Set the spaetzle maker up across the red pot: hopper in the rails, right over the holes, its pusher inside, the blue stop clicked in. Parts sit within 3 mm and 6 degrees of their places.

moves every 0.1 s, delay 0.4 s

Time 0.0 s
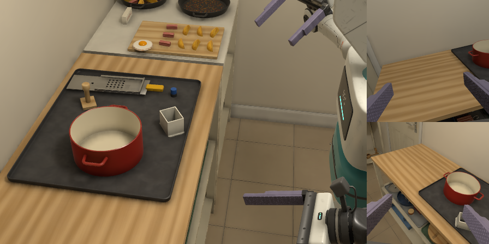C538 R559661552430553452445502583128e611686627 L525686406410533529531502595128e612734378

hold
B504500503
B515500509
B529500517
B542501525
L498501500 B551502532
B557502535
R499500499 B559502536
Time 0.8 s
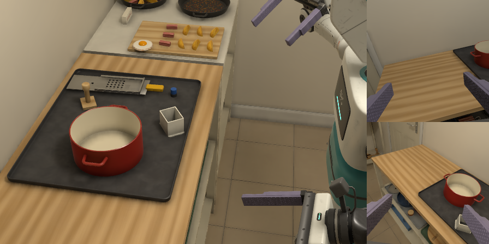C538 R552660551431553451443502582128e601686628 L522685404409532526529502596128e609734379

B557502535
B552502532
L501500499 B543501527
B531500520
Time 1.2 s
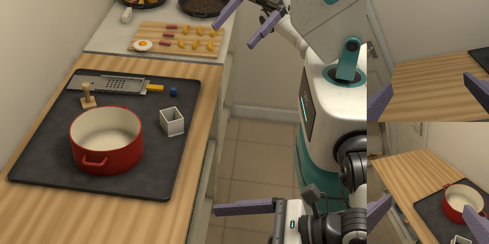C538 R522661544437554444434502575128e563686626 L507686395407533517519502598128e596734379

B517500511
R503499501 L502499501
hold
hold
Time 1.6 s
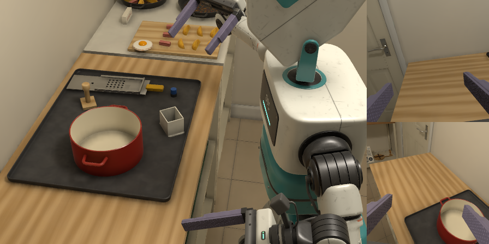C538 R497661537442554439428503570128e532686622 L495686386406533509510502599128e586734379

hold
hold
hold
hold
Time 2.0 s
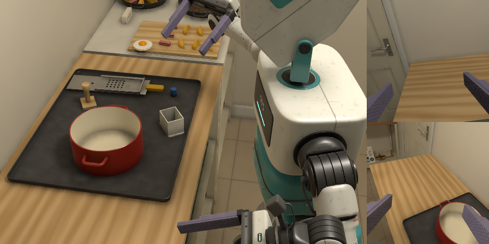C538 R497661536442553438428502569128e531686621 L496686386406533509510502600128e586734378

R494506508501503497484
R488512517503507493500
R483515525504510490500e513493506
R479515530504512488500e519488509
R477514532504512487500e511490506
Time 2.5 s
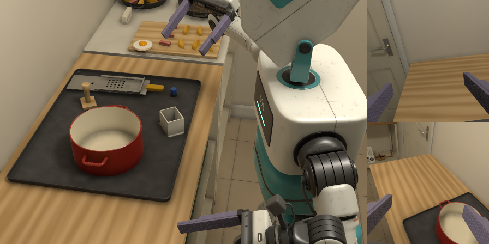C538 R497661536442553438428502569128e531686621 L495686386406533509510502600128e586734378

R477513532505512488500e502490502
R476512532505513488500e498487500
R477511532505513488500e497487499 Le501500501
R478512532505513488500e495488498 Le501500499
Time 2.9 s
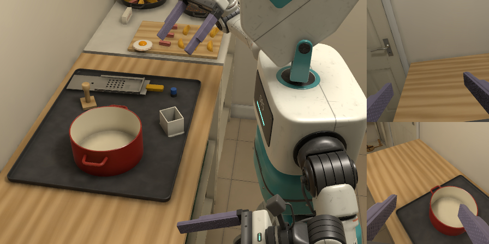C538 R489667546443565449439508579112e536684624 L495686386406533509510502600128e586734378

R478512532505513488500e493489496
R478512532505512488500e491488495
R479513532505512488500e491489495
R479513531505513488500e490487494
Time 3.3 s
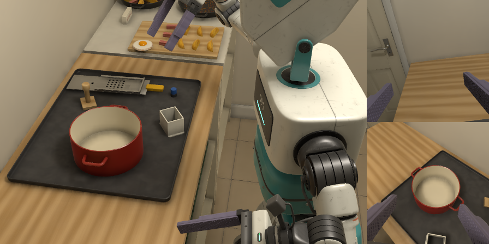C538 R479672560449578465456512589112e536679624 L495686386406533509510502600128e586734379

R480514531505513488500e488489493
R480516532505513488500e490486493
R479518533505512488500e492484493
R478520535505512489500e490487492
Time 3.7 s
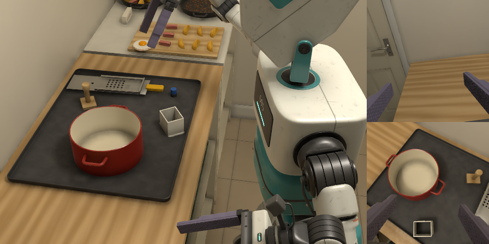C538 R468678576462591481479511597112e531672622 L495686386406533508510502600128e586734378

R477524537505511490500e487492491
R476528537504509492500e487494491
R476530536503506494500e489498492
R477532535502503497500e490504494
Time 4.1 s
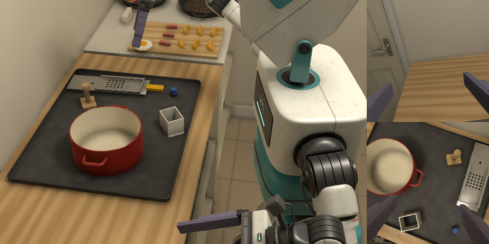C538 R459686590478597494499506600112e527666618 L495686386406533508510502600128e586734378

R478536534501501500500e493508497
R480539532
R481541529
R483543526
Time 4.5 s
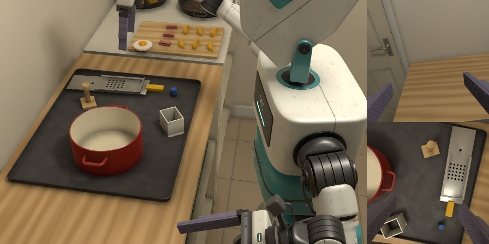C538 R450696605489599501511501599112e522665615 L495686386406533509510502600128e586734378

R485546524
R487548521
R489548518
R492542512
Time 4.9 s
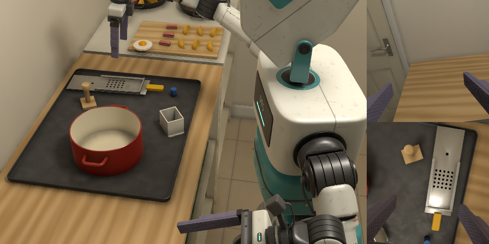C538 R440715620490600501513500599112e518670613 L495686386406533509510502600128e586734378

R495532506
R498518503
hold
hold
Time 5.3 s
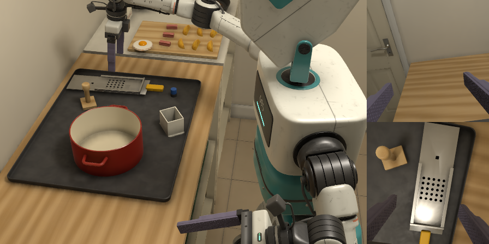C538 R436733629490600501512500599112e515676611 L495686386406533509510502600128e586734378

hold
R497512501500501500500
R494525502
R494533502
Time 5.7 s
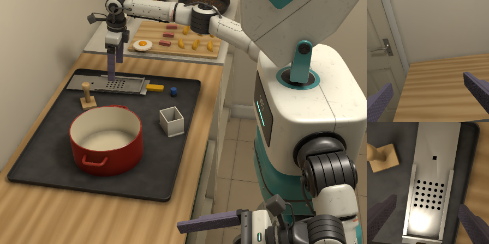C538 R435742630490599501512500599112e514679610 L495686386406533509510502600128e586734378

R495533501
R497526500
R498517500
R499508501
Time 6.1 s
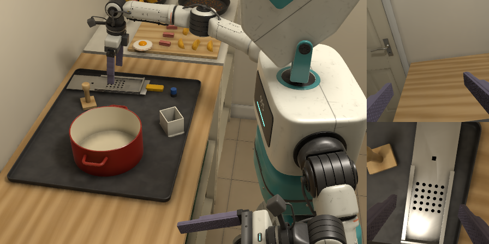C538 R433747631490599501513500599112e512681608 L495686386406533509510502600128e586734378

R500502501
hold
hold
R500500500500500500460
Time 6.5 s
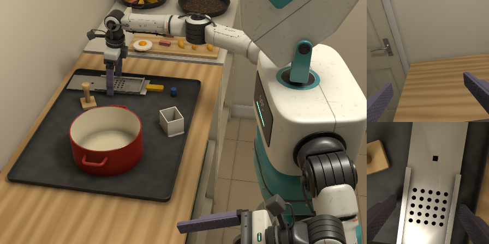C538 R432759631490599501513500599112e510686605 L495686386406533509510502600128e586734378

R500500500500500500460
R500500500500500500460
hold
R500500500500500500460
R500499500500500500490
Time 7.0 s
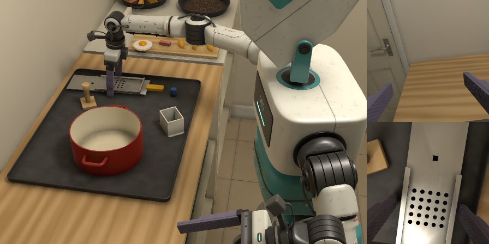C538 R432759631489599501513500599112e510687605 L495686386406533509510502600128e586734378

R500499500500500500490
R500494500500500500490
R500487500
R500473498
R500461495500499500500
R500455490500493500500
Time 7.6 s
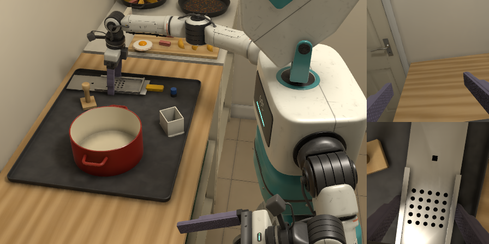C538 R432759631489599502513500599094e510686605 L495686386406533509510502600128e586734378

R500457486500485499500
R500465483500480499500
R500473480499477500500
R500479479499476500500
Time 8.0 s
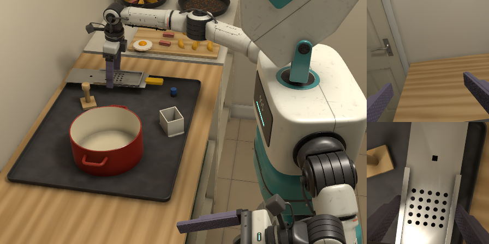C538 R432746630489599502511500599094e511680607 L495686386406533508510502600128e586734378

R500483478500476500500
R500486475500475500500
R501487475500475500500
R501489474500476500500
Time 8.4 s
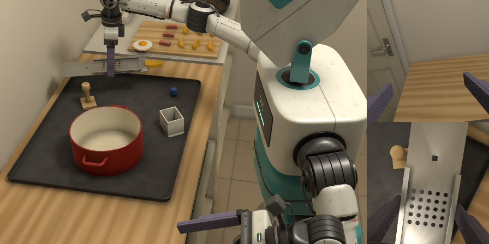C538 R432732622490599498479500598094e512675607 L495686386406533508510502600128e586734378

R501492473500476500500
R502493473500476499500
R502494474500476499500
R501495473499476500500
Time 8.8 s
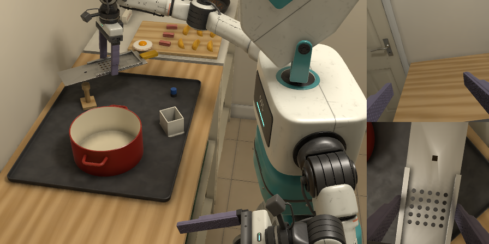C538 R432727612491599495444499583094e512674607 L495686386406533509510502600128e586734378

R502496473499476500500
R502497473500476499500
R502498473500476500500
R502499473500476500500
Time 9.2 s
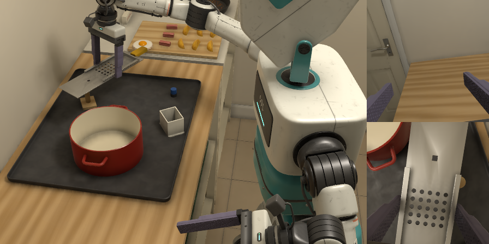C538 R433724601493599492420499560094e511673606 L495686386406533508510502600128e586734378

R503499473500476500500
R503499473501476500500
R502499473500476500500
R502500474500476500500
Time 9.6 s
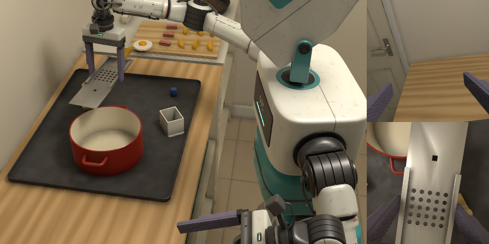C538 R434723588497599489402500522094e508673603 L495686386406533509510502600128e586734378

R503501474500476500500
R503501474500476500500
R502501474500476500500
R502501474500476500500
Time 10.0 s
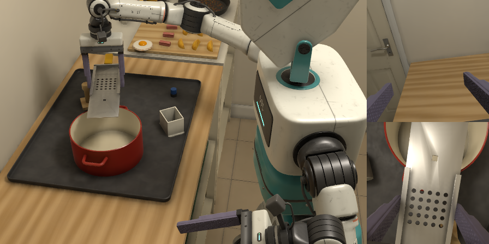C538 R435724576501599489401500484094e505674599 L495686386406533508510502600128e586734378

R503502474501476500500
R503502474501476500500
R503502474500476500500
R503503474500476500500
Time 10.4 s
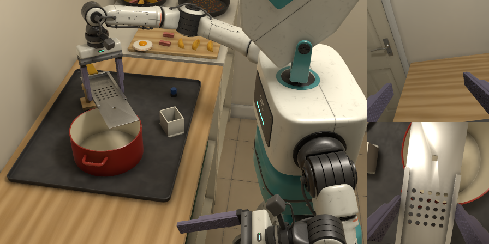C538 R436724566505599490412500453094e502674596 L495686386406533508510502600128e586734378

R503503475500476501500
R502503475500476501500
R502504475500476500500
R502504479500480500500
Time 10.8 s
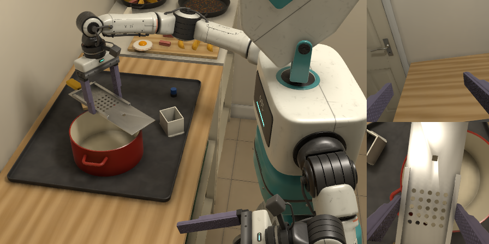C538 R438726553509599493439500420094e498674588 L495686386406533508510502600128e586734378

R502504484500485500500
R501502492500491500500
hold
hold
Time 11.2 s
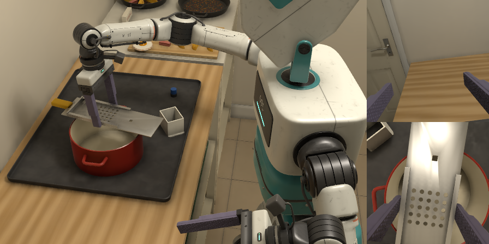C538 R439728543510599497469500405094e496675583 L495686386406533508510502600128e586734378

R500498500
hold
R500498500500500501500
R501498500
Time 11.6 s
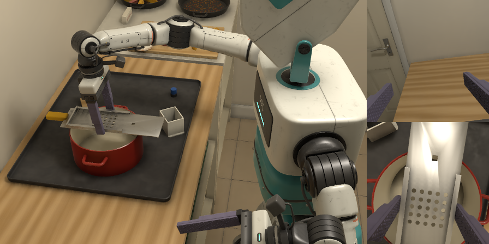C538 R439729539511599498484500401094e494675580 L495686386406533509510502600128e586734378

hold
hold
hold
R499505500500500499500
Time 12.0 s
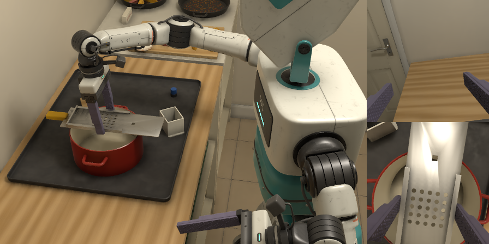C538 R440729539510599498484500401094e495675581 L495686386406533509510502600128e586734378

R499511500
R499512500
R500510500
R500506500
R500504500
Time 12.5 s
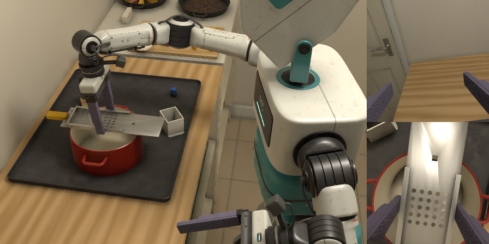C538 R439731539511599498483500401094e494676580 L495686386406533509510502600128e586734378

hold
R500500500
hold
hold
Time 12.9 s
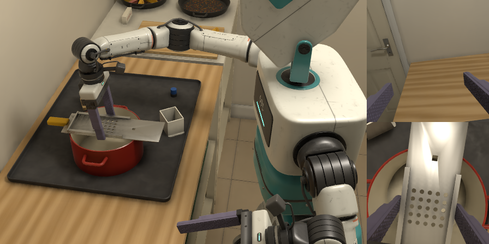C538 R439735539511599498483500401094e494678581 L495686386406533509510502600128e586734378

R500500500500500499518
hold
hold
hold
hold
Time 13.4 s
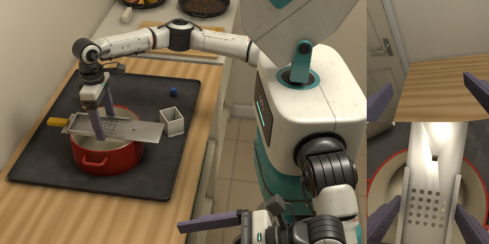C538 R439735539511599498483500401094e494678581 L495686386406533509510502600128e586734378

hold
hold
hold
hold
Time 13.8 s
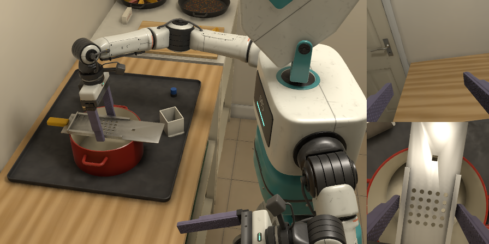C538 R439735539511599498483500401112e494678580 L495686386406533509510502600128e586734378

hold
R500501501
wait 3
R499488500
R498476500500501500500
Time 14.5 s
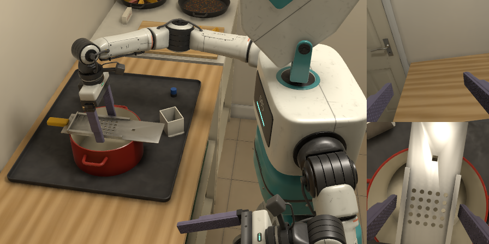C538 R439735539512599498484500401112e494678580 L495686386406533509510502600128e586734378

R500471501499508500500
R505473503497515500500
R511476507496521500500
R516480509496525499500
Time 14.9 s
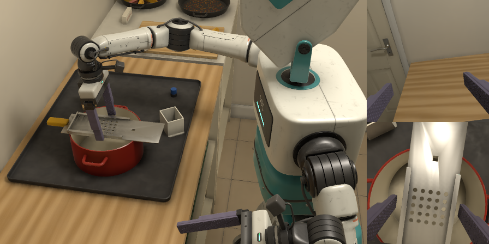C538 R439730539511599498483500401112e494676580 L495686386406533509510502600128e586734378

R519484510495527499500
R521487511495527499500
R523491512495527499500
R524494512495527499500
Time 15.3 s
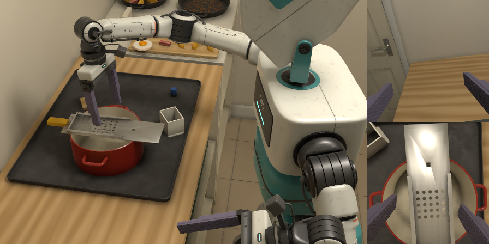C538 R443720542510599490454495411112e498673587 L495686386406533509510502600128e586734378

R524496513495527499500e529502533
R523498513495527499500
R523501513495527498500
R524503513495527498500
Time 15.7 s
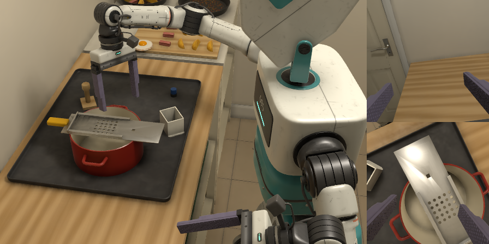C538 R453715547504598479422490438112e508675603 L495686386406533509510502600128e586734378

R523504513496527499500
R523506513496527499500
R522509513495527499500
R521510513495527499500
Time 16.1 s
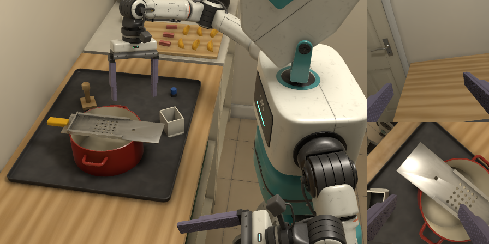C538 R462715552496596473405488470112e518676613 L495686386406533509510502600128e586734378

R521511513495527499500
R521512513495527499500
R520514513495527499500
R519516513495527499500
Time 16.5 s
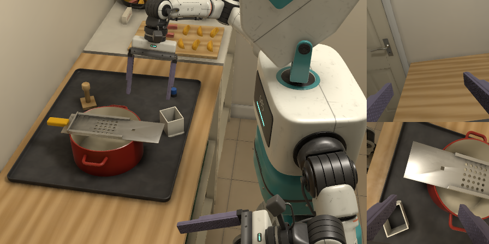C538 R473719559483594471402488517112e539678625 L495686386406533509510502600128e586734378

R519517512495527499500
R519517512495527499500
R517519512496526499500
R516520511496525499500
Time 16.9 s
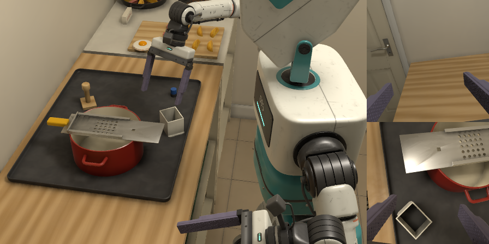C538 R481725565472592473418492557112e557678630 L495686386406533509510502600128e586734378

R514520509496521499500
R511517507497514499500e517500498
R505510504499507499500
R501503501500502500500
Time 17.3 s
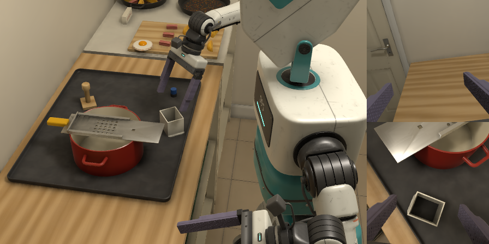C538 R489734570463591480447497585112e573676630 L495686386406533509510502600128e586734378

hold
hold
R495512499500500500478
R489524497
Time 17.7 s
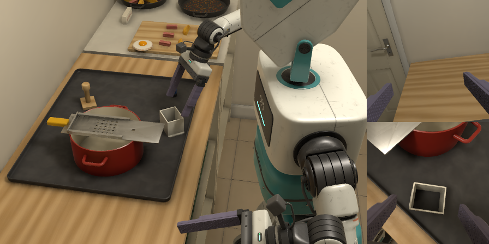C538 R492738572462591483459500591112e577676630 L495686386406533509510502600128e586734378

R487530495
R487529494
R490523495
R494515498
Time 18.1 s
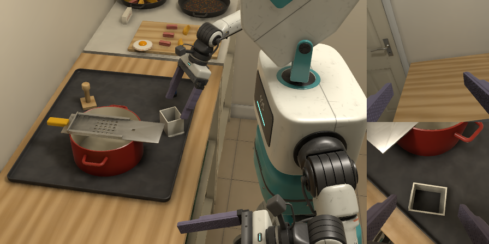C538 R490744571462591483459500591112e574676630 L495686386406533509510502600128e586734378

R498507499
hold
hold
hold
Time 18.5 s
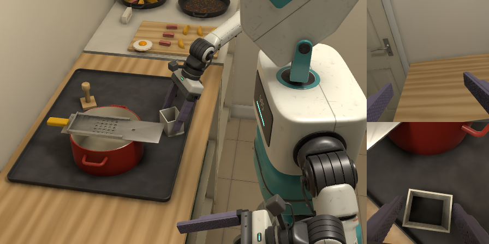C538 R485754569462591483459500591090e566678631 L495686386406533509510502600128e586734378

hold
hold
R499499501
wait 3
R500500500500500500460
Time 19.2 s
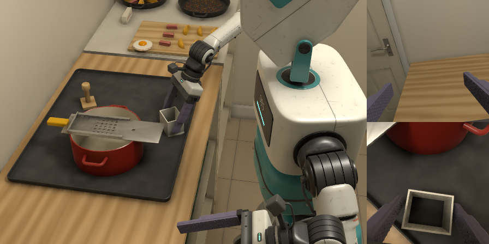C538 R485754569461591483459500591090e566678631 L495686386406533509510502600128e586734378

R500500500500500500460
R500500500500500500460
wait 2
R500500500500500500460
R500500500500500500490
R500500500500500500490
R500497500500500500490
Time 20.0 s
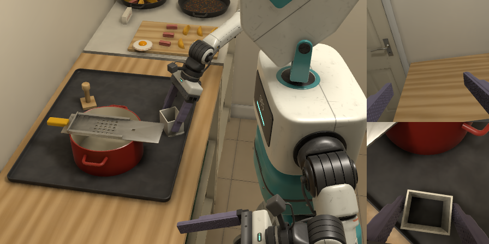C538 R485754569461591483459500591071e566678631 L495686386406533509510502600128e586734378

R500492500
R497482500500503500500
R493469501500508500500
R487459499500513500500
R481455495500517500500
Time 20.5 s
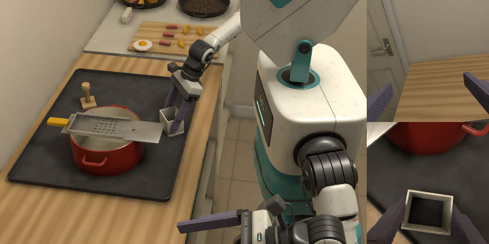C538 R485753569461591483459500591071e566678631 L495686386406533509510502600128e586734378

R476456488500518499500
R474459480500518500500
R475467471500519500500e432495479
R476477463500519500500e428489469
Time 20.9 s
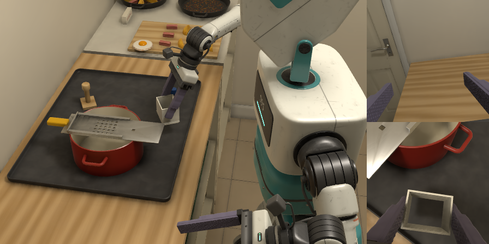C538 R480736569459591490476500597071e559678630 L495686386406533508510502600128e586734378

R478487456500516500500e432491463
R481497452500512501500e440496458
R486505455500507501500e454499462
R491510464e469501469
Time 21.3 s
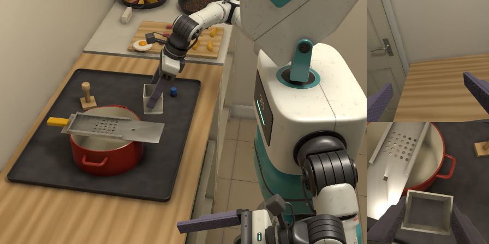C538 R469721556459591502504500600071e529676621 L495686386406533508510502600128e586734379

R495509477e483503481
R498505490e494500492
Re500500500
hold
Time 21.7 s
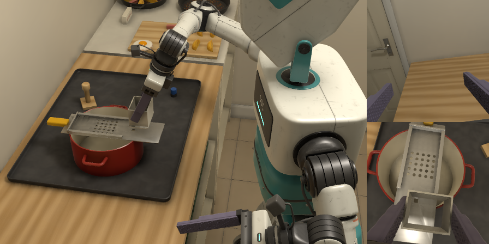C538 R463722538459591508517499599071e509675604 L495686386406533508510502600128e586734378

hold
hold
hold
R499505500
